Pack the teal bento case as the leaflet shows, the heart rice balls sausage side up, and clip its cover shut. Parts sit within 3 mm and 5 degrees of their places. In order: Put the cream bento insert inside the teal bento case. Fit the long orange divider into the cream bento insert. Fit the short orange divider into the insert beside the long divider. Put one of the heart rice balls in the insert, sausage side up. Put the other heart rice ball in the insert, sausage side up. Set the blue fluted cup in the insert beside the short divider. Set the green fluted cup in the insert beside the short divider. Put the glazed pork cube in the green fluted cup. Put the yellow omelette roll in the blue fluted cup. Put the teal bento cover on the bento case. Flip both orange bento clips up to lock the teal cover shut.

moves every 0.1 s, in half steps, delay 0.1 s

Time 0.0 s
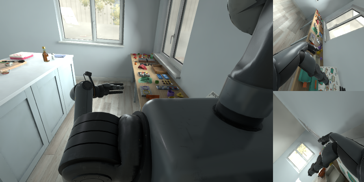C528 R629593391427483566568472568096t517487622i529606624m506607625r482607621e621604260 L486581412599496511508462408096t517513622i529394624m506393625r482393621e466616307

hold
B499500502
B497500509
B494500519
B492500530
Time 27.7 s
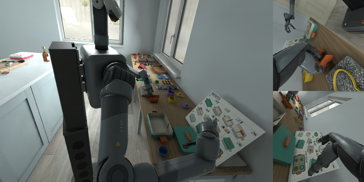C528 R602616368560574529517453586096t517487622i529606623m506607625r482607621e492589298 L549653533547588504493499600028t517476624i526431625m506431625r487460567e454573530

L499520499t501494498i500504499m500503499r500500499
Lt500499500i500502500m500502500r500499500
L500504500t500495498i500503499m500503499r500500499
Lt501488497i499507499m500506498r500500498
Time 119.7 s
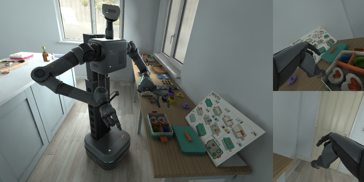C528 R487617374555574462503453412037t517510624i527583625m506544575r487540567e373578425 L565631454533588467418544536037t517491624i527417625m506456574r487460567e533607565

L541478611465478482500e469480611
L542480612471480488500e469472601
L544482611476480494500e475464592
L545482609483480501500e478458582
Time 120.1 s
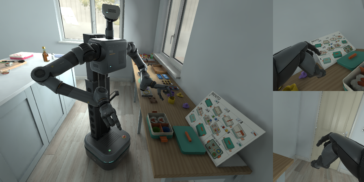C528 R487617374555574462503453412037t517510624i527583625m506544575r487540567e373578425 L574626477548574454420559511037t517491624i527417625m506456574r487460567e527603589

L546482608491478508500e480452573
L548482609496478510500e483446568
L546484608498478511500e484440563
L546484608499476513500e485436559
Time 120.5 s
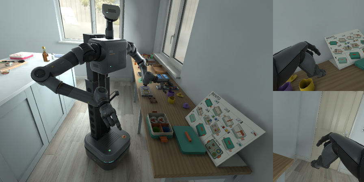C528 R487617374555574462503453412037t517510624i527583625m506544575r487540567e373578425 L584622501551574456416555494037t517491624i527417625m506456574r487460567e523593606

L546484608499476510500e482434554
L545484601496480507500e477438547
L538486590492482503500e476446540
L528490568492486501500e478462528
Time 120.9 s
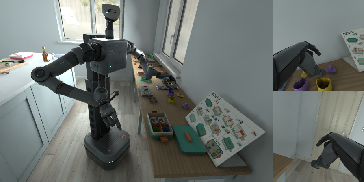C528 R487617374555574462503453412037t517510624i527583625m506544575r487540567e373578425 L593618521552577462415549481037t517491624i527417625m506456574r487460567e519578618

L518492546493490499500e481478518
L510496525496494499500
hold
L501500501
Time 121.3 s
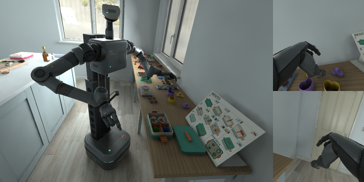C528 R487616374555574462503453412037t517510624i527583625m506544575r487540567e372578425 L597616532555574461416547472037t517491624i527417625m506456574r487460567e515572623

hold
hold
hold
B500500501
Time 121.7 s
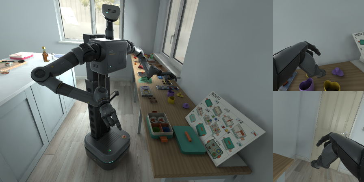C528 R487617374555574462503453412037t517510624i527583625m506544575r487540567e372578425 L597616532555574462416547472037t517491624i527417625m506456574r487460567e515572623

B500500505
B500500512
B499500520
B499500527
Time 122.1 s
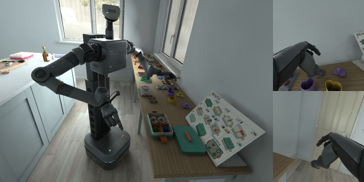C528 R490617375556574463504453412037t517510624i527583625m506544575r487540567e374578424 L597616535556574463417547470037t517491624i527417625m506456574r487460567e513572624

R501498501 L500500503 B499500532
B499500537
B499500543
B499500549
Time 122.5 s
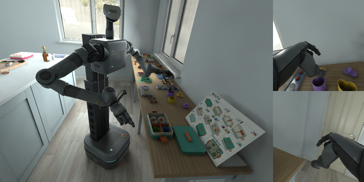C528 R505616381559574469513453413037t517510624i527583625m506544575r487540567e383578418 L594617551559574469420547462037t517491624i527417625m506456574r487460567e503572630

R501500501 L499500501 B499500554
B498500558
B498500562
L499498501 B498500567
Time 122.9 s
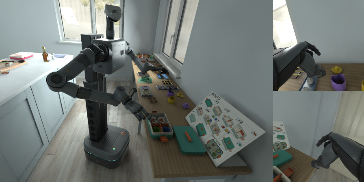C528 R527616394563574479527453416037t517510624i527583625m506544575r487540567e400578410 L587617576563574479428547450037t517491624i527417625m506456574r487460567e485572639

R500500500 B498500572
B498500576
B498500578
B498500580
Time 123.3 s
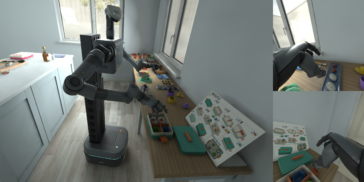C528 R549616412566574491542453423037t517510624i527583625m506544575r487540567e424578404 L574616603566574491438547437037t517491624i527417625m506456574r487460567e459572646

B498500583
B497500585
R499500501500498500500 B497500586
R499500501 L499500501 B497500587
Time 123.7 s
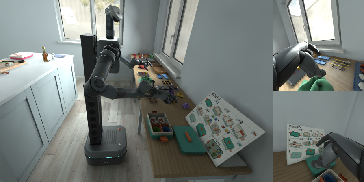C528 R572617442566574507560453435037t517510624i527583625m506544575r487540567e452578404 L550616633566574507455547424037t517491624i527417625m506456574r487460567e428572647

B498500587
B498500587
B498500586
B497500586
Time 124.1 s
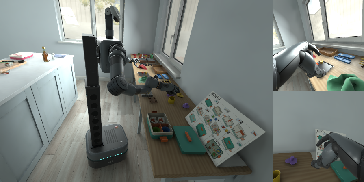C528 R588617483561574527576453456037t517510624i527583625m506544575r487540567e481578411 L513616660562574526479547414037t517491624i527417625m506456574r487460567e396572639

B497500584
B498500582
B498500579
B498500576
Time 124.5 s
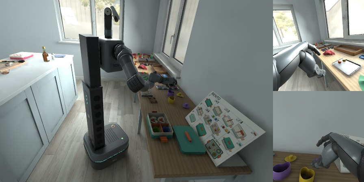C528 R593616521553574541585453476037t517510624i527583625m506544575r487540567e507578425 L476616673553574540501547412037t517491624i527417625m506456574r487460567e367572624

B498500572
B498500568
L501500499 B498500564
B498500560
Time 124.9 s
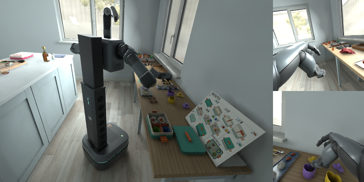C528 R589617553543574551588453494037t517510624i527583625m506544575r487540567e526578441 L443617678544574551519547414037t517491624i527417625m506456574r487460567e346572606

R501500499 B498500555
B498500548
B499500542
B499500538
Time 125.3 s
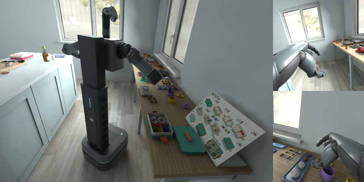C528 R582617576535574557588453508037t517510624i527583625m506544575r487540567e538578457 L418617676535574557533547418037t517491624i527417625m506456574r487460567e333572589

R501500499 L501500501 B499500533
R501500499500502500500 B499500526
B500500519
L501498499 B500500513
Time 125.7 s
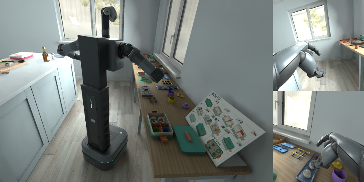C528 R576616589530574560587453516037t517510624i527583625m506544575r487540567e544578467 L403617673530574560540547422037t517491624i527417625m506456574r487460567e327572579

R501500499 L503500500 B500500507
L503500500 B500500506
B503500513
B508500528
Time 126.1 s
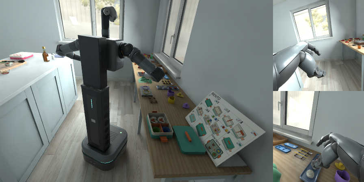C528 R575617592528574561586453518037t517510624i527583625m506544575r487540567e545578470 L400616672528574561542547423037t517491624i527417625m506456574r487460567e325572576

R499500504 L497502503 B513500544
B516501556
L497502503 B518501565
R499500501 B520501570
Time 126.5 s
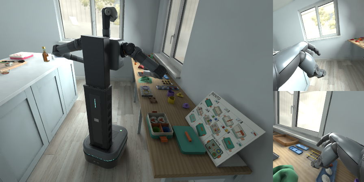C528 R568616612521574564584453528037t517510624i527583625m506544575r487540567e552578487 L385616672521574564551547428037t517491624i527417625m506456574r487460567e322572567

B521501572
B521501572
R499500501 B519501568
B517501561
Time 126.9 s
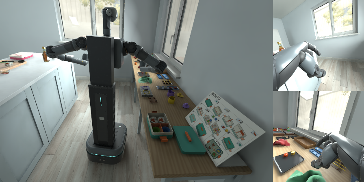C528 R545617650505574567575453547037t517510624i527583625m506544575r487540567e560579521 L354616665505574567566547442037t517491624i527417625m506456574r487460567e317572549

B515501551
R501498496 B512501539
R503500497 B507500524
L503498500 B503500509
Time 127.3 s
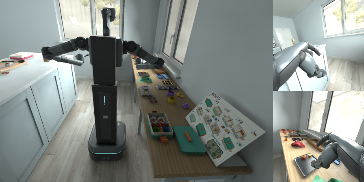C528 R528616670496574567567453557037t517510624i527583625m506544575r487540567e560579547 L336617657496574567574547452037t517491624i527417625m506456574r487460567e317572536

R504500496 L503498500
hold
hold
hold
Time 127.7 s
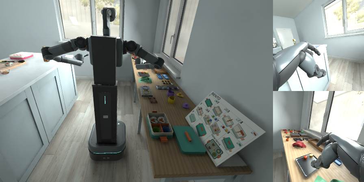C528 R527617670495574567567453557037t517510624i527583625m506544575r487540567e560578550 L336616657495574567574547453037t517491624i527417625m506456574r487460567e317572535

hold
hold
hold
R505508515495504503500t500504500i500495500
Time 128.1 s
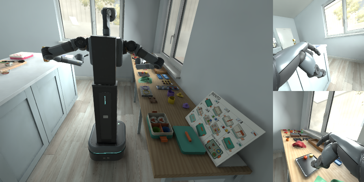C528 R527617671495574567567453557037t517510624i527583625m506544575r487540567e560578549 L335617657495574567574547453037t517491624i527417625m506456574r487460567e317572535

R509516535489510506500
R515528561485518508500
R522538581481526507500t500503500i500496500e478552595
R526544595476532509500t500503500e466554614
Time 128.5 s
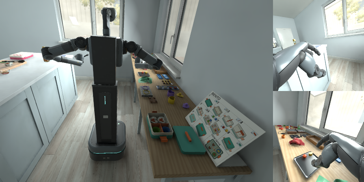C528 R530621680498580561574461554031t517513624i526578625m506544575r487540567e559583557 L335616657495574567574547453037t517491624i527417625m506456574r487460567e317572535

R526546600472534510500t500503500e454550622
R523546595467530513500t499500500i500497500e448536622
R523544589461528517500t500503499i500495499m500500498r500500498e444518621
R522546581459526517500t500501500i500499500m500500501r500501500
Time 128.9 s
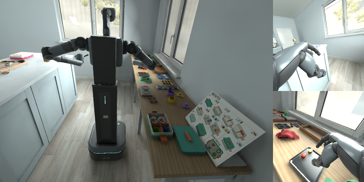C528 R535631698503589545587475543027t517516624i526575625m506544575r487540567e550594583 L335616657495574567574547453037t517491624i527417625m506456574r487460567e317572535

R520550574460524515500t500502500i500502500m500500501r500500501
R518560564465520512500m500500501r500500501
R514566550475516507500
R510558528487510502500
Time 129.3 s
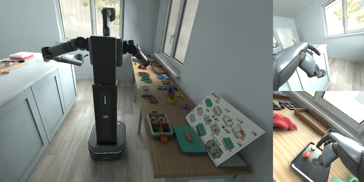C528 R539642713498599517595497531025t517518624i526575625m506544575r487540567e534593608 L335616657495574567574547453037t517491624i527417625m506456574r487460567e317572535

R506544511494506500500
R506526500 L501498499
R504510498
hold
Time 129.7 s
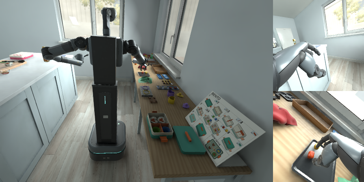C528 R541652717497599510597500526025t517518624i526575625m506544575r487540567e526592615 L335616657495574567574547453037t517491624i527417625m506456574r487460567e317572535

R499502501
hold
hold
hold
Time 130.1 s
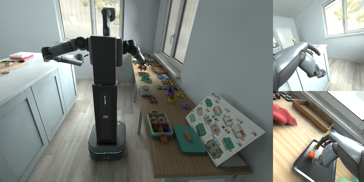C528 R541652717497599510597500526025t517518624i526575625m506544575r487540567e526593615 L335616657495574567574547453037t517491624i527417625m506456574r487460567e317573535

hold
R501498499
hold
R501500499
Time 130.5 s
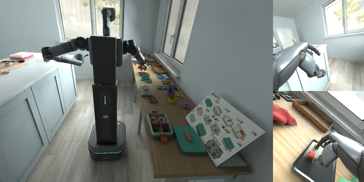C528 R541652717497599510597500526025t517518624i526575625m506544575r487540567e526593615 L336616657495574567574547453037t517491624i527417625m506456574r487460567e317573535

hold
hold
hold
R496510507503500500500
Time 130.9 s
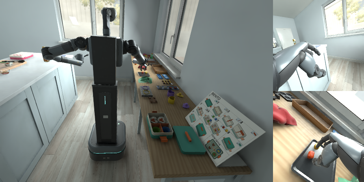C528 R541652717497599510597500526025t517518624i526575625m506544575r487540567e526593615 L336616657495574567574547453037t517491624i527417625m506456574r487460567e317573535

R494520513
R496526510
R499524504
R501522499
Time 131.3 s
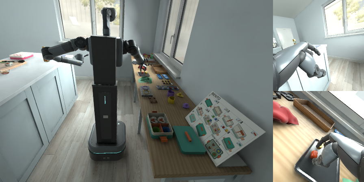C528 R540656719497599511597500526025t517518624i526575625m506544575r487540567e523593617 L335616657495574567574547453037t517491624i527417625m506456574r487460567e317573535

R501518499
hold
hold
R500500500
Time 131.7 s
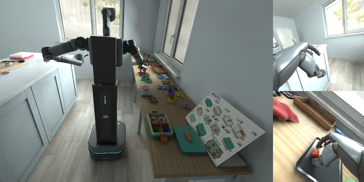C528 R540659719497599511597500526025t517518624i526575625m506544575r487540567e521593617 L336616657495574567574547453037t517491624i527417625m506456574r487460567e317573535

Rt500505500i500495500
hold
Rt500505500i500495500
Rt500504500i500495500
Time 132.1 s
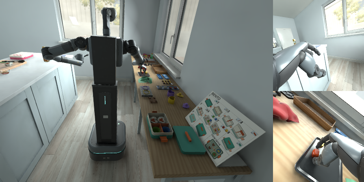C528 R540660719497599511597500526019t517522624i526571625m506544575r487540567e521593617 L336616657495574567574547453037t517491624i527417625m506456574r487460567e317573535

Rt500504500i500495500
Rt500504500
Rt500501500m500500499r500500499
Rt500502499i500497499m500500498
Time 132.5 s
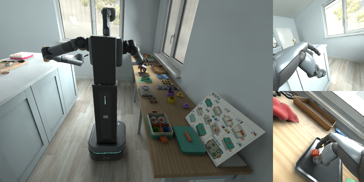C528 R540660719497599511597500526014t517525624i525567625m506544575r487540567e521593617 L335616657495574567574547453037t517491624i527417625m506456574r487460567e317573535

Rr500500498
hold
Rm500500499
hold
